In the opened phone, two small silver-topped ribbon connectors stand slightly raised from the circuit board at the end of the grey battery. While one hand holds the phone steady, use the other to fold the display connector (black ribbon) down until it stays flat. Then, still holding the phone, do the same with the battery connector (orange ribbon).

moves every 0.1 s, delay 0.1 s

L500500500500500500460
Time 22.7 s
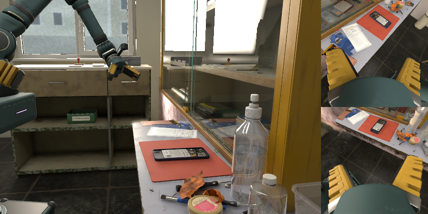C513 R432516369562557554570490429087e360415351 L466527508551557436425494434087e395429529

R505503505500501503500 L503502494501501500460
R513507512499503507500 L508505484503503500460
R523512520499505511500 L515508474505505500500
R531517527498507514500 L520511466507506499460
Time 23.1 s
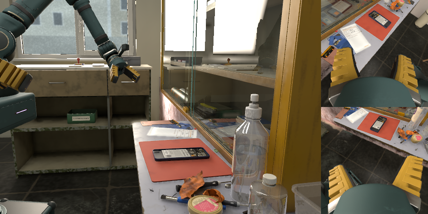C513 R435518372560561552569494428087e361416351 L468529504550559436423496436060e396430529

R535520530497508515500 L522513463507506499460
R537521532497508514500 L524513462507506500466
R537522532497509512500 L526513464508506500500
R537523532497509512500 L528513464508507499500
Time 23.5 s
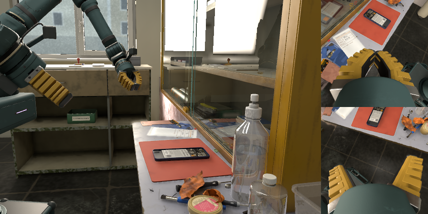C513 R449526385551574543561505421087e376420350 L478534489544565438418502443000e405433525

R537523531497508511500 L528514465508507499500
R537523530497508509500 L529514467507506499500
R536524529496508507500 L529514468507506499500
R537524529496508506500 L530515469507506500500
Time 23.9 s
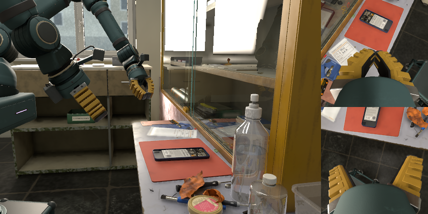C513 R464537398544583534550509414087e397427357 L490540475539571442413509452000e417439517

R538525529496508505500 L531516470508506500500
R538527527497508504500 L533516469508506499500
R537527527497508502500 L532516472508507499500
R536527527497509500500 L532517473507507499500
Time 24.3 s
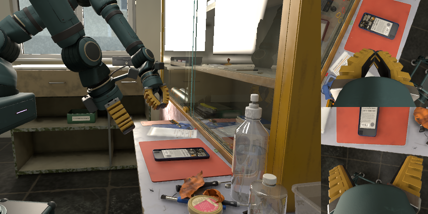C513 R479548411541588525539508408087e414434375 L503546462534577446409514462000e429446503

R537529527496509499500 L534518473508506499500
R538531525497510498500 L535520474508506499500
R537531523497510496500 L534520476508507499500
R534530521498510494500 L533520478507506499500
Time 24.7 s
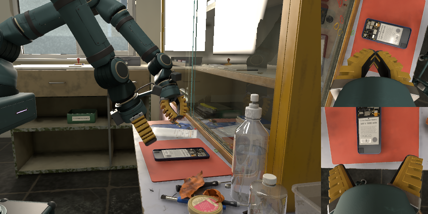C513 R494560422544588516526504404087e425446396 L518554452529583452405518473000e439457486

R528525518498508493500 L527516483506505499500
R522521512499507493500 L521513487505504499500
R514513506 L513508492
R507505501500502497500 L505504498501501500500
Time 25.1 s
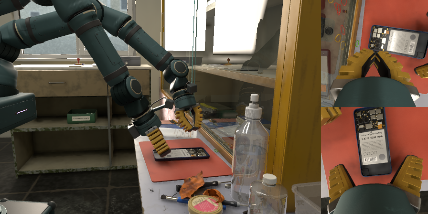C513 R504571429553585509516500401087e429460418 L528561445527586457404521482000e444471474

R502500499
hold
hold
hold
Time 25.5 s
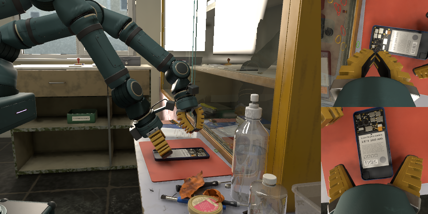C513 R505571429554584508515500401087e429462421 L529561445526586457404520482000e445474473

R501503500
R501507500
R501508500
R500506500
hold
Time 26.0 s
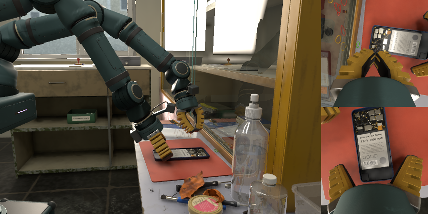C513 R506573429554584508515500401087e429464422 L529561445526586457404520482000e445473473

R500501500
hold
hold
R500500500500500500472 L501504494
L503508489
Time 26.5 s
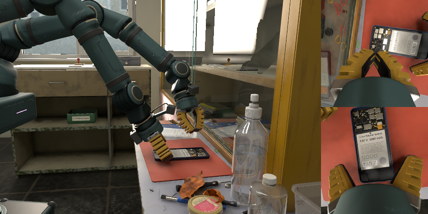C513 R506574429554584508515500401087e429465422 L529561445526586457404520482000e445473473

L504513483
L504514482
L503514484
L502510490
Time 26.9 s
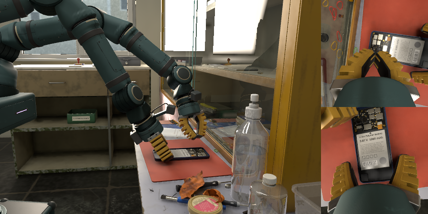C513 R506574429554584508515500401066e429465422 L530566439526586457404520482000e446479469

L501506496
hold
L500500500
hold
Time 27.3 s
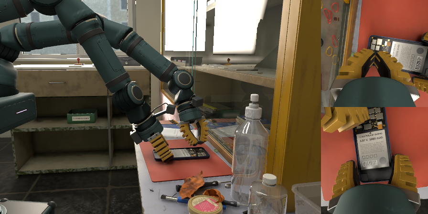C513 R506574429554584508515500401066e429465422 L531568436526586457404520482000e446483467

L500501500
R500501500 L500503500
L500505500
L501505500
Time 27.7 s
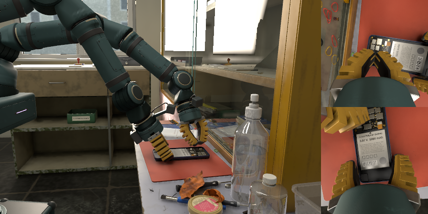C513 R506574429554584508515500401066e429465422 L531569436526586457404520482000e446483467

L501506500
L500506500
L500507500
L500508500
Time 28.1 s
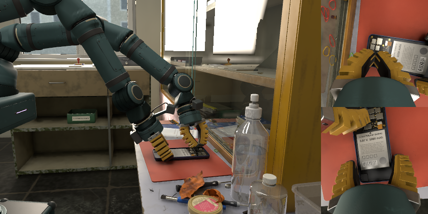C513 R506574429554584508515500401066e429465422 L531571436526586457404521482000e446485467

L499510500
hold
L499509500
hold
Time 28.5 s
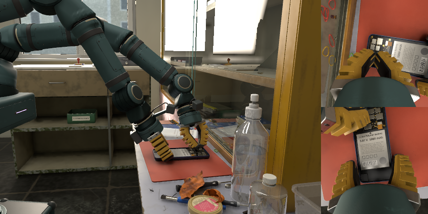C513 R506573429554584508515500401066e429465422 L531571436527586457404521482000e447485468

hold
L499502500
L499496500
L500491497
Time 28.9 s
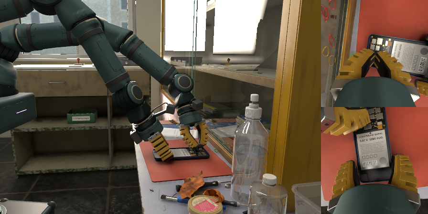C513 R506574429554584508515500401066e429465422 L531571436526586457404520482000e447485467

L501488492
L502491485
L503496481
L503501479
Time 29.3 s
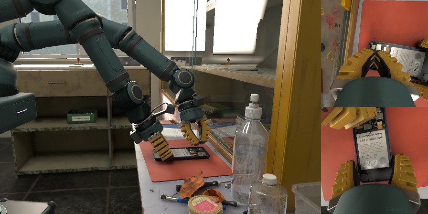C513 R506574429554584508515500401066e429465422 L531567432526586457404520482000e446483466

L502504481
L502506488
L501508494
L501507499
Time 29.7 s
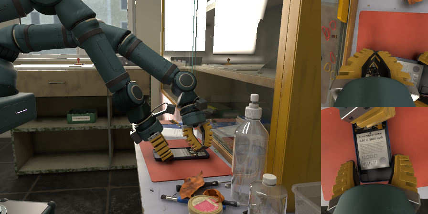C513 R506574429554584508515500401066e429465422 L532569426526586457404521482000e446488461

L500507500
L500506500
L500507500
L500508500
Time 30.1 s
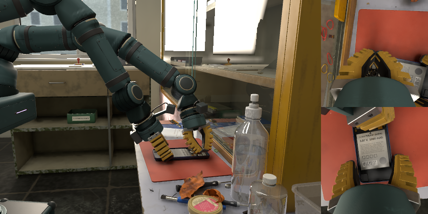C513 R506574429554584508515500401066e429465422 L532571426526586457404521482000e446490461

L500509500
L500509500
hold
L499509500
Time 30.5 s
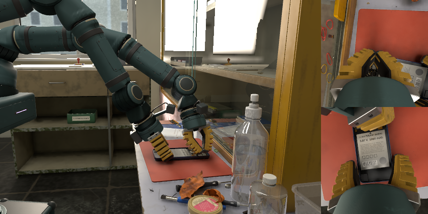C513 R506573429554584508515500401066e429465422 L533571425526586457404520482000e446491461

hold
hold
L499501500
L499493501
L498487506
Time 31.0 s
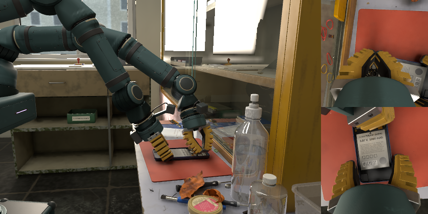C513 R506574429554584508515500401066e429465422 L532571426526586457404520482000e446490461

L497482514
L494481524
L493482531
L492485534
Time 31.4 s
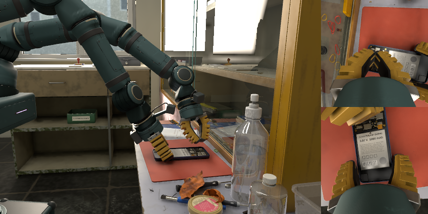C513 R506574429554584508515500401066e429465422 L530564432527586457404521482000e445481464

L492487534
L493490527
L495492519
L498496510
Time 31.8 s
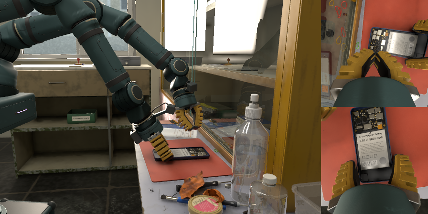C513 R506574429554584508515500401066e429465422 L527559445527586457404521482000e444471473

hold
hold
hold
R500501500500500500523 L495491509500500500540
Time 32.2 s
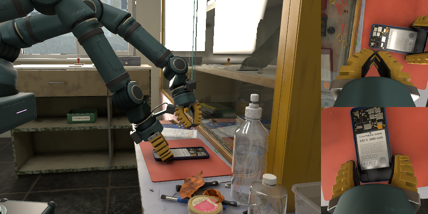C513 R506574429554584508515500401066e429465422 L527558447526586457404521482000e444469475

L489483518500500500540
L487477524500500500540
L487480521500500500540
L490485517500500500540
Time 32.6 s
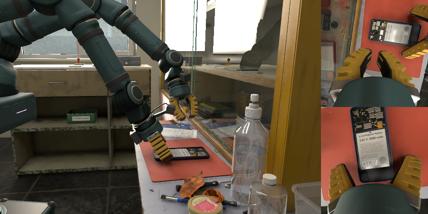C513 R506574429554584508515500401087e429465422 L523551454527586457404521482026e441462479

L493491511500500500540
L497496505500500500532
hold
L500500500
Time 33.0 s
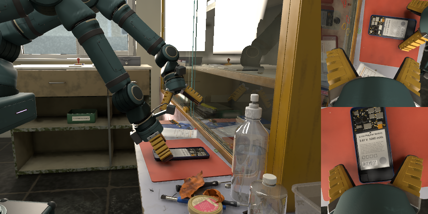C513 R506574429554584508515500401087e429465422 L520548458527586457404521482087e439456483

hold
R500498500
R499488500
R496477499
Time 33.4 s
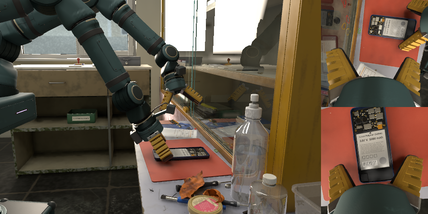C513 R506573429554584508515500401087e429465422 L520548458527586457404521482087e439456483

R491466499
R485463498
R482467498
R483475498
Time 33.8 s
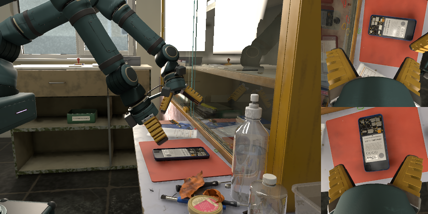C513 R501559429554583508515500401087e425453420 L520548458527586457404521482087e439456483

R489486498
hold
R500500500
hold
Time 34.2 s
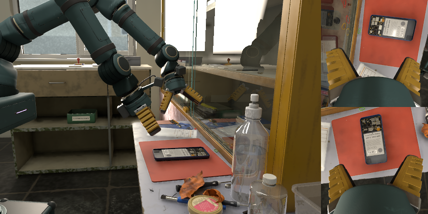C513 R497554428554584508515500401087e420446420 L520548458527586457404521482087e439456483

hold
hold
hold
hold
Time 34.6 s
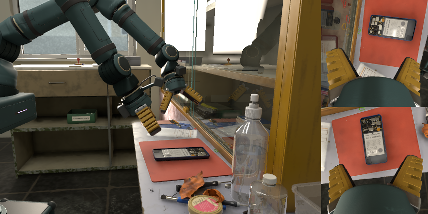C513 R497554428554584508515500401087e420446419 L520548458527586457404521482087e439456483

hold
hold
hold
hold
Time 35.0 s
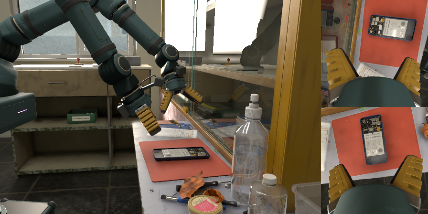C513 R497554428554584508515500401087e420446419 L520548458527586457404521482087e439456483

done
